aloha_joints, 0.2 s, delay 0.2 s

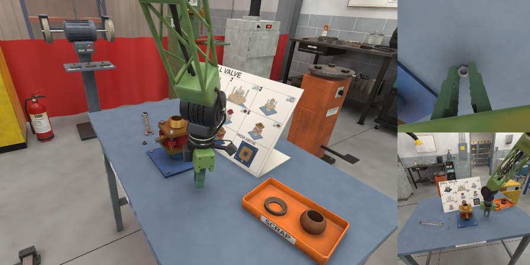R joints -2 44 104 0 31 53, 856 31 20, 0 0 -100, -77 -63 0, 16. Torso joints 588. Base. Camera 395 -186 466, 79 39 -48, 46 -89 5
[-0.039, 0.774, 1.817, 0.003, 0.547, 0.919, 0.16, 0.588, 0.000, 0.000, 0.000]

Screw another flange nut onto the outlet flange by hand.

[-0.053, 0.698, 1.733, 0.005, 0.710, 0.837, 0.12, 0.588, 0.000, 0.000, 0.000]
